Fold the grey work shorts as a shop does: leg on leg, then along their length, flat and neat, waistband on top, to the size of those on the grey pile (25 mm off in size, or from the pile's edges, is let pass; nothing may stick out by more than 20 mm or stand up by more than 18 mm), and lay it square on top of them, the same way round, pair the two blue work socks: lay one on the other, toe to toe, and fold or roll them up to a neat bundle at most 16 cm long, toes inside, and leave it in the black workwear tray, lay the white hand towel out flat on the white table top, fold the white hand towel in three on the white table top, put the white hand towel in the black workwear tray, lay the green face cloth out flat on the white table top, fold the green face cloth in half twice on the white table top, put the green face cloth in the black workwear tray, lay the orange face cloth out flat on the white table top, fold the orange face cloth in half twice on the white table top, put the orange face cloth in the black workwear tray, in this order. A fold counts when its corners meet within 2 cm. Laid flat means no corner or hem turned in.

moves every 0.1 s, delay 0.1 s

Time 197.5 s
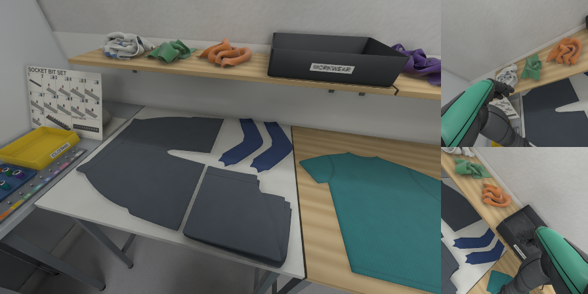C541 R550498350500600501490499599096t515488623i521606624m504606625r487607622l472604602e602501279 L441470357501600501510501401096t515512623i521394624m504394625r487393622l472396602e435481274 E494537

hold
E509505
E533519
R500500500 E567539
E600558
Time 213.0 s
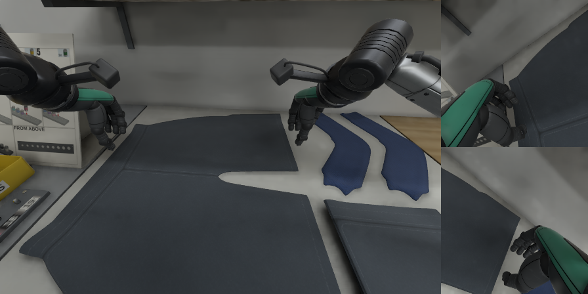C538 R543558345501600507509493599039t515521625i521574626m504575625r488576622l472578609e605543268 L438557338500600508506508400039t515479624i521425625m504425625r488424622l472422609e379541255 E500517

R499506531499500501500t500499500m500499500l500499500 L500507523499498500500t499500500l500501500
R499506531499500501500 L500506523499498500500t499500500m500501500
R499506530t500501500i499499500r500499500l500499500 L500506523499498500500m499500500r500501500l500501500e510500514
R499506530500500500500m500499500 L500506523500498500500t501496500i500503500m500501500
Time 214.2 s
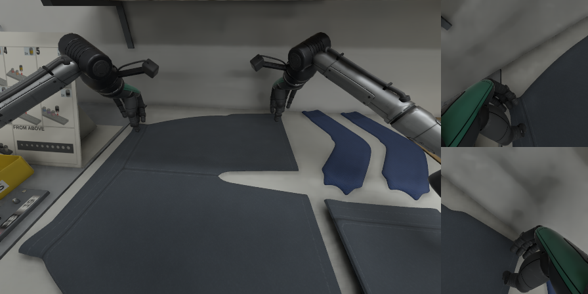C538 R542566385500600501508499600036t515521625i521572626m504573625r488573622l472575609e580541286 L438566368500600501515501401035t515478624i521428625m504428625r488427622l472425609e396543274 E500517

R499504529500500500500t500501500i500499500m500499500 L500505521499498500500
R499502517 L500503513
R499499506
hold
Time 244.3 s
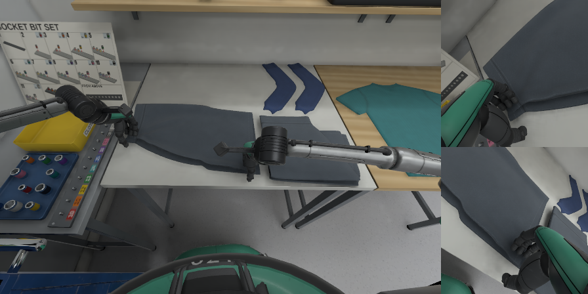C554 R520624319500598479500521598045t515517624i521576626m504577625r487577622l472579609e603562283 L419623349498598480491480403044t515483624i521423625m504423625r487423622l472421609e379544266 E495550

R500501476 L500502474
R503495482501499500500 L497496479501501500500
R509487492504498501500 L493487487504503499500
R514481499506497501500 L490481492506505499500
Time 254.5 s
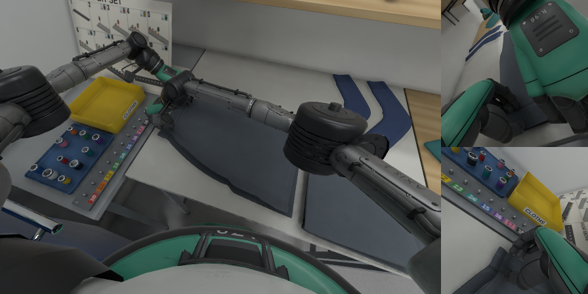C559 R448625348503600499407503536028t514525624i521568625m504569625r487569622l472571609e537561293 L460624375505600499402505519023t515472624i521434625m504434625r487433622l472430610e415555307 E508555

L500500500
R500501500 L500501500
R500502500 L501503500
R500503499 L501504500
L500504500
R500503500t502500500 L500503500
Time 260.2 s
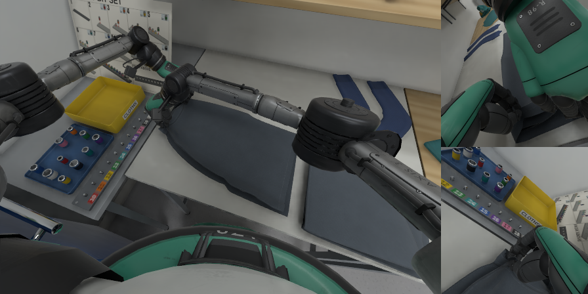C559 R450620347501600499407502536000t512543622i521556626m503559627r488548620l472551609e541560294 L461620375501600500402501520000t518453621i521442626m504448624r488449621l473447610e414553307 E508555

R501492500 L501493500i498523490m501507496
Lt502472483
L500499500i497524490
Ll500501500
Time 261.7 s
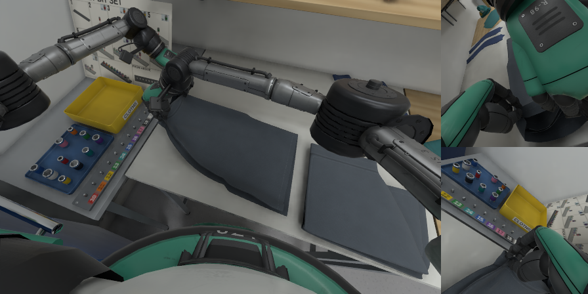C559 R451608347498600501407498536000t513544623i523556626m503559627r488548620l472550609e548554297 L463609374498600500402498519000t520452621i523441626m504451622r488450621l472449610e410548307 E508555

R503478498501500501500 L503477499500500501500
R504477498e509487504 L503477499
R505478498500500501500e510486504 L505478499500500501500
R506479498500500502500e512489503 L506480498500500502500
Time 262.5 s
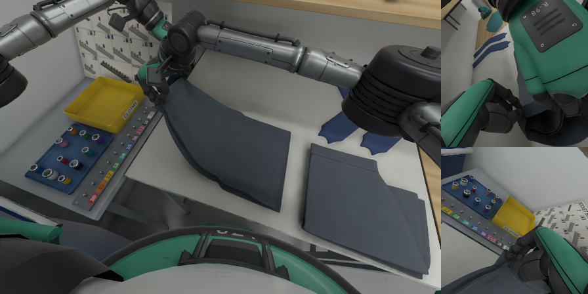C559 R455590345495600502407494536000t513544623i523556626m503559627r488548620l472550609e557544300 L467589373495600501402495520000t520452621i523441626m504451622r488450621l472449610e408540307 E508555

R507479497500500501500 L507479498500500502500
R507479498500500502500 L507479498
R507479497 L507479498500500501500
R507479497500500501500 L507478498500500501500
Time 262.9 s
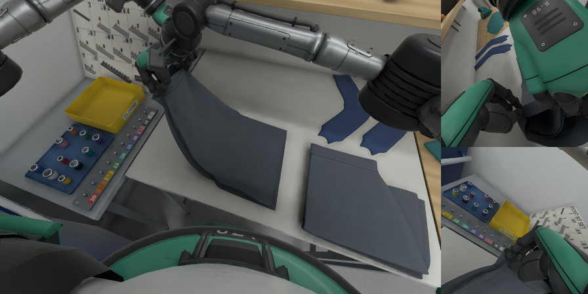C559 R458581344493600503407492536000t513544623i523556626m503559627r488548620l472550609e561541300 L470581372493600501402492520000t520452621i523441626m504451622r488450621l472449610e409536308 E508555

R506478497500500502500 L507478497501500502500
R507477497 L507477497
R508476497501500501500e510489499 L507477498500500502500
R508477497501500502500e510488499 L507477498
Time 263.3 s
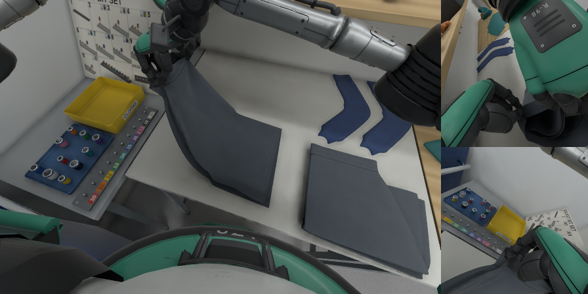C559 R461571343491599503407490536000t513544623i523556626m503559627r488548620l472550609e565538300 L473571371490600502402490520000t520452621i523441626m504451622r488450621l472449610e410533309 E508555

R508477497 L508477497500500502500
R507476497500500501500 L508477497
R507477497501500501500 L507477498501500502500e506486502
R507478497501500502500 L506478498
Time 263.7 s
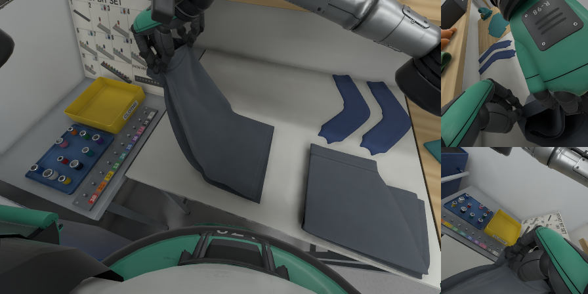C559 R465561342488599505407488536000t513544623i523556626m503559627r488548620l472550609e569534299 L476562370488599502403488520000t520452621i523441626m504451622r488450621l472449610e413528311 E508555

R504486497 L504486498500500501500
R501495499
hold
hold
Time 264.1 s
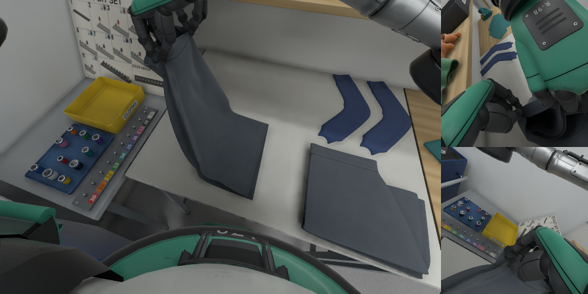C559 R466555341487599505408486535000t513544623i523556626m503559627r488548620l472550609e571532299 L478555369486599503403486520000t520452621i523441627m504451622r488450621l472449610e415524311 E508555

hold
hold
R510506498500500501500 L508506499500500501500
R519513496 L516513498501499502500
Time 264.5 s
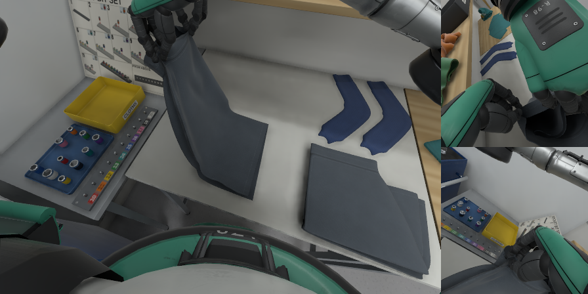C559 R466555341487599505408486535000t513544623i523556626m503559627r488548620l472550609e571532299 L478555369486599503403486520000t520452621i523441626m504451622r488450621l472449610e415524311 E508555

R523516496500500502500 L520516497501499502500
R522515496501500502500 L520515497501499502500
R521512495501499502500 L519513496501499502500
R521510494500499502500 L518510496500499502500
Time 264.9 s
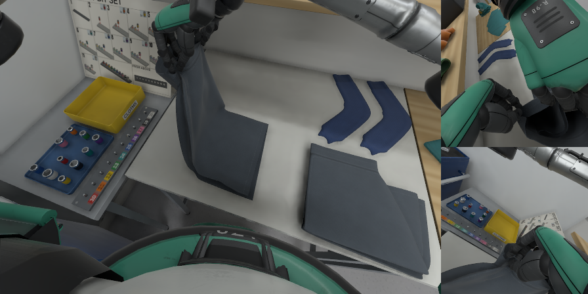C559 R475562340484599506408483535000t513544622i523556626m503559627r488548620l472550609e580537295 L485562368483599503403483518000t520452621i523441627m504451622r488450621l472449610e418527312 E508555

R520509494500500502500e522506488 L518509496500500502500
R521509495501500502500 L519509496501500502500
R521508495501499502500 L520508496501500502500
R521508494500499502500 L519508496501499503500e511497502
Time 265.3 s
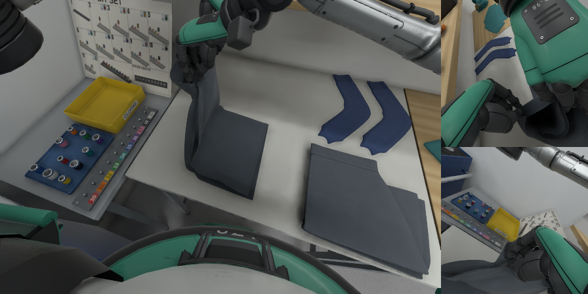C559 R484566338481598507408480534000t513544622i524556626m503559627r488548620l472550609e590541290 L493566367480598503404480517000t520452621i523441627m504451622r488450621l472449610e423528314 E508555

R521508493500500502500 L520508495
R522508493500500502500 L521507494501500502500
R522507493500500502500 L521507494501500502500
R522507493501500502500 L521507494501500502500
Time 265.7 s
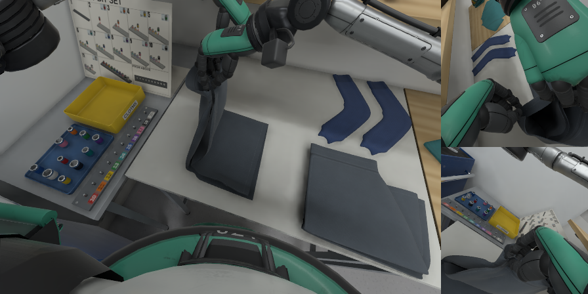C559 R493570335478597508409476533000t513544622i524556626m503559627r488549621l472550609e598544283 L502570364476597504404476517000t520452621i523441627m504451622r488450621l472449610e429527315 E508555

R522507493501499502500 L521507494500500502500
R522508492500499502500 L521507494500500502500
R521509493500500502500 L521509494501500502500
R520511493501500502500e517501479 L520511494501499502500
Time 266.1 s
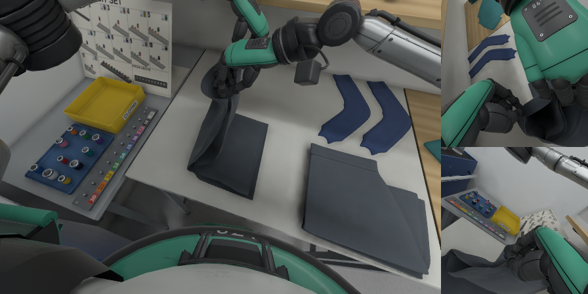C559 R503573332475596509409473532000t513544622i524556626m503559627r488549621l472550609e606547275 L511573362473596504405473517000t520452621i523441627m504451622r488450621l472449610e436528316 E508555

R520512493501500502500 L520512494501500502500
R520512493500500502500 L519512494501500502500
R520512493500500502500 L519512494501500502500e517500500
R520513493500500502500 L519513494501500502500
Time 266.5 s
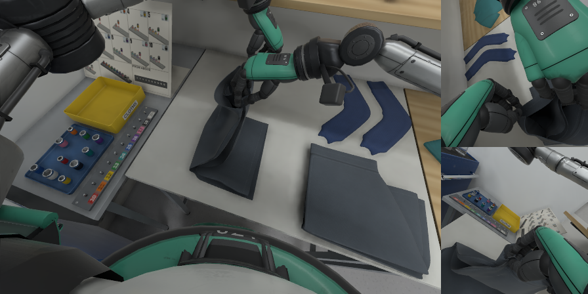C559 R512578330471595510410470532000t513544622i524556626m503559627r488549621l472550609e612548266 L520579359470595505406469516000t520452621i523441626m504451622r488450621l472449610e443530317 E508555

R519514493501500502500 L519514495500500502500
R518515493 L518516495500500502500
R518516494500500501500 L517516495
R517517494500500502500 L517516496501500501500
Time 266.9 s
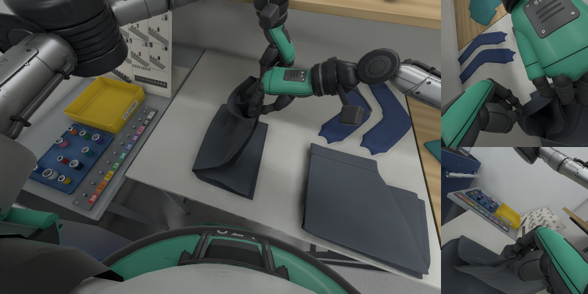C559 R520585327469594511411467532000t513544622i524556626m503559627r488549621l472550609e617549257 L528585357467594505407466516000t520452621i524441626m504451622r488450621l472449610e452531316 E508555

R517517494 L516517496501500501500
R518517494500500501500 L516517495501500501500
R516518494500500501500 L515518496501500501500
R514520494500500501500 L514520496
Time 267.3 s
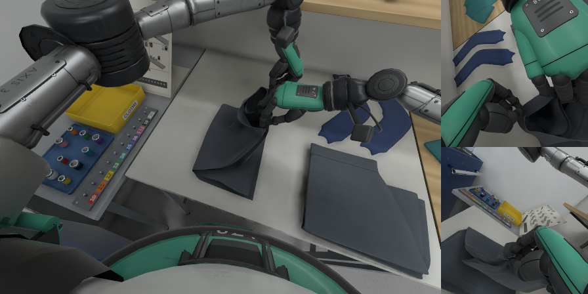C559 R528592325467594512412465531000t513544622i524556626m503559627r488549621l472550609e619550250 L535592354465594505408465515000t520452621i524441626m504451622r488450621l472449610e460535315 E508555

R514521495 L513520496501500501500
R513521495500500501500 L513521497
R513521495 L513520497
R513521495 L512520496
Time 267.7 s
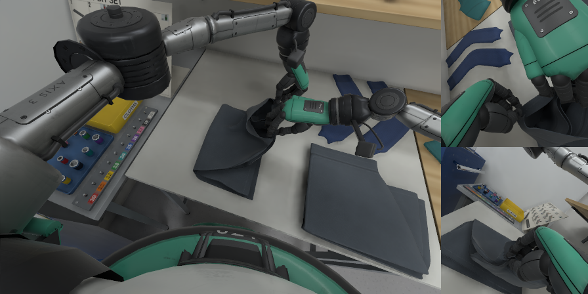C559 R534601323465593512412463531000t513544622i524556626m503559627r488550621l472550609e620552245 L541601353463593506408463515000t520452621i524441626m504451622r488450621l472449610e467539312 E508555

R511519495500500500500 L511518497
R509517495 L509517498
R508517496 L507516498
R508516496 L507516498
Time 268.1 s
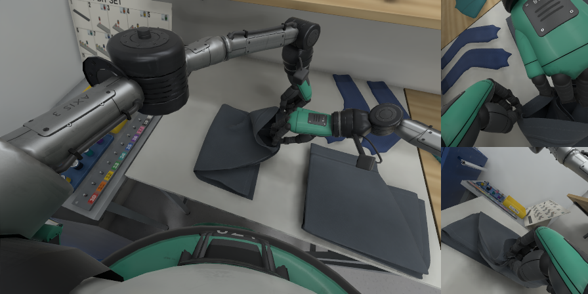C559 R539609321465593512413463531000t513544622i524556626m503559627r488550621l472550609e620553242 L546610351463593506408463515000t520452621i524441626m504451622r488450621l472449610e474543309 E508555

R508516496e500501498 L508516498500500500500
R508517496e500501499 L508516498
R508519496 L509517498
R508519496 L508517497501500500500
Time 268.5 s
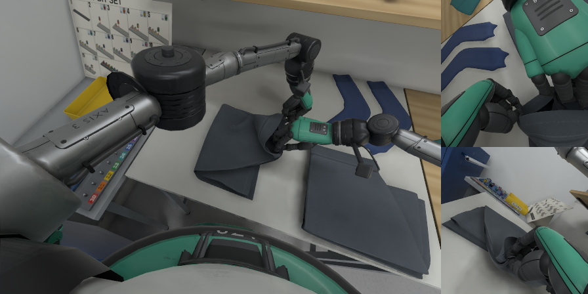C559 R542616320465593512412463531000t513544622i524556626m503559627r488550621l472550609e620554241 L549617350463593505408463515000t520452621i524441626m504451622r488450621l472449610e481547304 E508555

R505512497 L504511498
R502504498
hold
hold
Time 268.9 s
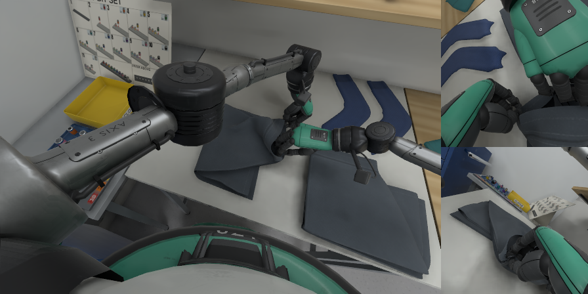C559 R545622319465593512413463531000t513544622i524556626m503559627r488550621l472550609e620555240 L551622349463593506408463515000t520452621i524441626m504451622r488450621l472449610e486549299 E508555

R500500499499500497500t507531482i496477489 L502500500500500497500
R502500498498500494500t505523488i496482492m501487494r500499499l500502500 L504500500499500494500t499481490i496519492m500502500r500498500l500498500
R502500498497501493500t503503498i498495497m501496497r500507500l501506500 L502500501499500492500t496500499i497507497m500493502r499492501l498492500
R502500498497501492500t503494502i499500499m502497498r500507500l500508500 L502499500499500492500t496510503i498502499m500492503r500492500l500494500
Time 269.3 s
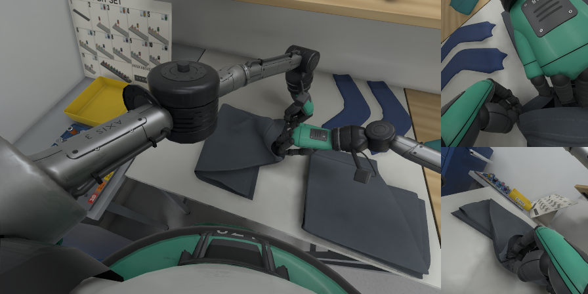C559 R545622319469594511411467531000t512544622i522556626m503559627r488550621l472550609e620554240 L552622349467594505407467515000t520452621i523441627m504451622r488450621l473448610e484549301 E508555

R502500498497501492500t504487502i500507499m502503498r500512500l500513500 L502499499498500492500t495518503i500496499m500485503r500492500l500491500
R502500499497501493500t504492502i499502500m501499499r500505500l500505500 L502499498498500492500t495515503i500501499m500491503r500497500l501496500
R502500500497501493500t503489501i500508500m500506499r500507500l500508500 L502500498499500492500t496516501i500494500m500492501r500493500l500493500
R502500500498500492500t501497500i500502500m500502500r500501500l500502500 L502500498499500492500i500498500m500499500r500496500l500496500
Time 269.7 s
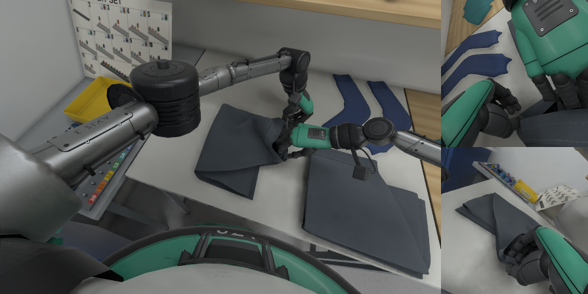C559 R547622318479598507409478534012t515533624i521560625m504560625r488561621l472562609e621552242 L554622348478598504404478515013t515467624i521439625m504438625r488441622l472439610e476552305 E508555

R502500499498500492500t500494500i500507500m500507500r500507500l500508500 L502500498498500492500t498513500i500493500m500495500r500492500l500492500
R503500499497501492500t499500499i500501500m500502500r500502500l500502500 L503500498498500492500t499506500i500498500m500499500r500497500l500496500
R505499499497501492500t499495500i500506500m500506500r500507500l500507500 L505500498498500492500t500509499i500493500m500493500r500493500l500492500
R507499498497500491500t499499500i500501500m500502500r500502500l500502500 L507500497499500491500t501504499i500497500m500497500r500497500l500496500
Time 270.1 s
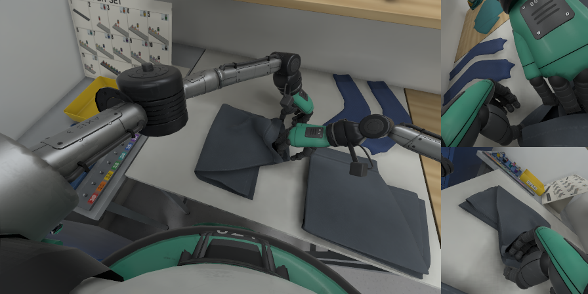C559 R548622318491600503407490536023t516528625i521566626m504565625r488566621l472568609e621551244 L556622348490599502402490516030t513479625i521434625m504434626r487434622l472432610e470555307 E508555

R507500497497500491500t500493500i500507500m500507500r500507500l500507500 L508500496499500491500t501506499i500493500m500494500r500494500l500494500
R507500497497500491500t500498500i500501500m500502500r500501500l500501500 L507500497498500492500t501500500i500496500m500496500r500496500
R508499497496500491500t500495500i500505500m500505500r500505500l500505500 L508500497498500491500t501497501i500496500m500496500r500496500l500496500
R508499498496500491500t500499500i500501500m500501500r500501500l500501500 L508501496499500491500i500498500m500497500r500497500e496505499
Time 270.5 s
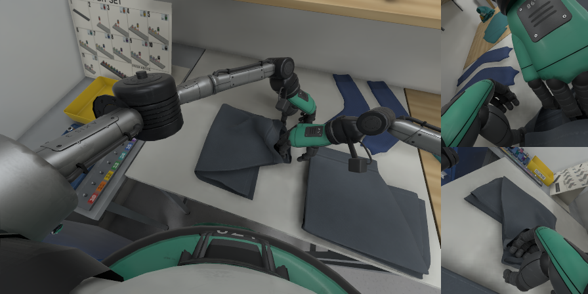C559 R552622316504600499407505536033t515523625i521571626m504571625r488571621l472573609e620551245 L559622346503600499401503516041t514485624i521428626m504428626r487428622l472426610e468558307 E508555

R507500497496500491500t500496500i500504500m500504500r500504500l500504500 L508501496499500491500e497503499
R508499496497500491500m500502500 L507499497499500492500i500499500e497503499
R511492493498503495500t500498500 L506493496499497495500e493499504
R515484490500507500500t500498500 L505486495500495499500e489493508
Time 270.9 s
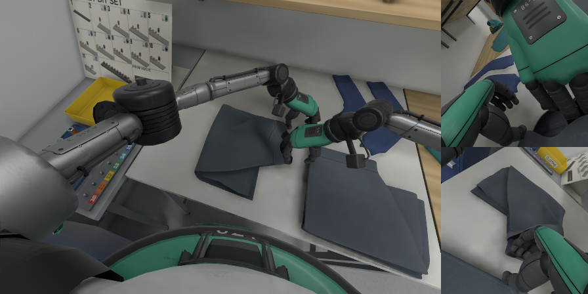C559 R556623315518598493409519536038t515521624i521574626m504574625r488574621l472576609e620550248 L563623345516599498403516516040t515481625i521426626m504426626r487425622l472424610e466560306 E508555

R516480488501509502500 L504483494500495500500
R514482488501509502500 L504484494500495500500
R509489493 L502490497
L501496499
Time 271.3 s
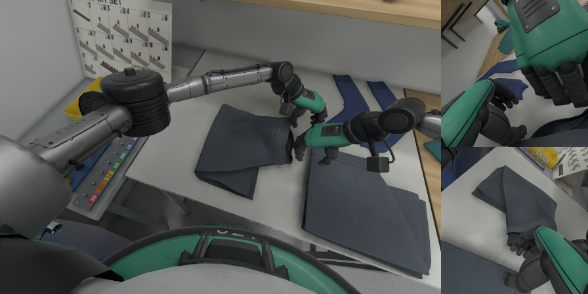C559 R562615310516598492413517547040t515519624i521574626m504574625r488575621l472577609e623543239 L565616343517599499402517508040t515481625i521426626m504426626r487425622l472424610e461557309 E508555

hold
hold
R500500500500501500500
L500499499500499500500
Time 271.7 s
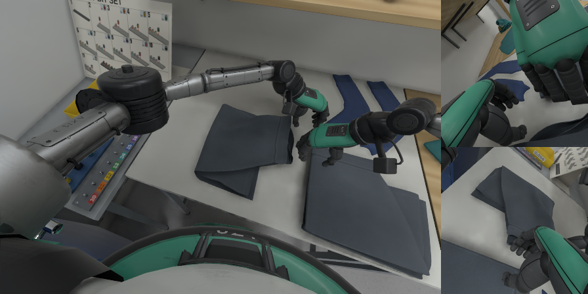C559 R563614310515598492414517547040t515519624i521574626m504574625r488575621l472577609e624543237 L566616342517599499402517508040t515481625i521426626m504426626r487425622l472424610e461557309 E508555

R500499499500500500500
hold
R503494496500502501500t500498500i500502500m500502500r500501500l500502500 L498493501500500499500t500503500i500497500m500497500r500497500l500496500
R508486490501505502500t500499500i500500499m500501500r500500501l501500500 L495482501500500497500t500499500i499500500m500500499r500501500l501500500
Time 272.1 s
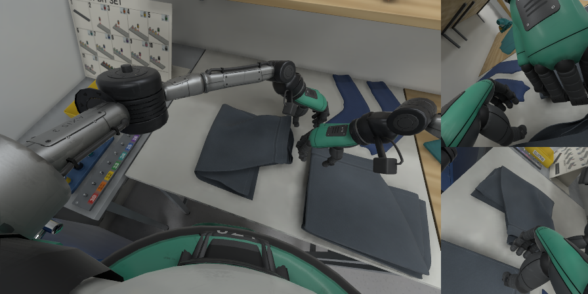C559 R563614310515599492414517548040t515519624i521574626m504574625r488575621l472577609e624542237 L566615342517599499402517507040t515481625i521426626m504426626r487425622l472424610e461556310 E508555

R511480485502508503500t500497500i500503500m500503500r500503500l500503500 L493474501499500496500t500505500i500495500m500495500r500495500l500495500
R511478483502508503500t500499500i500501500m500501500r500501500l500501500 L493472500499500496500t500501500i500499500m500498500r500499500l500498500
R511478484502508503500t500496500i500504500m500504500r500504500l500504500 L493473501500500496500t500506500i500495500m500495500r500494500l500495500
R511479485502508503500t500499500i500501500m500501500r500501500l501500500 L493474502500500496500t500501500i500498500r500497500l500496500
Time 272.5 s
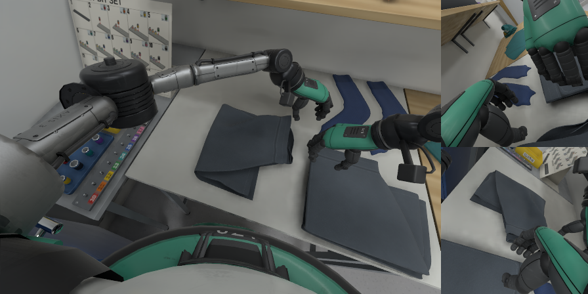C559 R567607304511599493418513556045t515517624i521577625m504577625r487577621l472579609e625535227 L563606343522598498403522507047t515484625i521422626m504422625r487422622l472419610e455554312 E508555

R512484484502508503500t500496500i500504500m500503500r500504500l500504500 L485483504499500496500t500505500i500495500m500496500r500495500l500496499
R512491484502508503500t501500500i500500501m500499500r500501500l500500499 L474497509499500496500t500504500m500496500l500494499
R512496484501509502500t500496500i500503500m500503500r500503500l500504500e493484473 L466507512499500496500t500505500i500495500m500496500r500496500l500497500
R512497483501509502500t501500500i500499500m500501500r500499500l500501500e491485472 L464509513499500496500t500505500i500498500m500496500l501497500
